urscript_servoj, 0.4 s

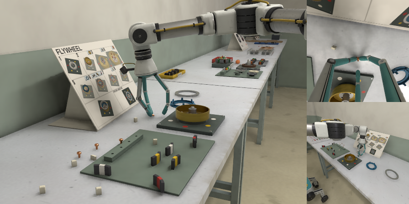R joints 102 47 -103 74 94 -90 133, 670 -424 11, -12 -8 -99, -29 -95 11, 31, tips 0 -11 200, 11 5 201, -37 22 200. Torso joints 254. Base. Camera 207 598 356, 39 -88 -26, -91 -41 0
servoj([1.7767, 0.8235, -1.8019, 1.2941, 1.6459, -1.5643, 2.3294])
rq_move(210)
set_thumb([0.000, -0.011, 0.200])
set_index([0.011, 0.005, 0.201])
set_middle([-0.037, 0.022, 0.200])
set_torso([0.254])
set_base([0.000, 0.000, 0.0000])

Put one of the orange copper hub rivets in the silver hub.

servoj([1.7992, 0.8239, -1.8191, 1.2972, 1.6598, -1.5677, 2.3288])
rq_move(233)
set_thumb([0.000, -0.007, 0.198])
set_index([0.005, -0.001, 0.199])
set_middle([-0.036, 0.021, 0.200])
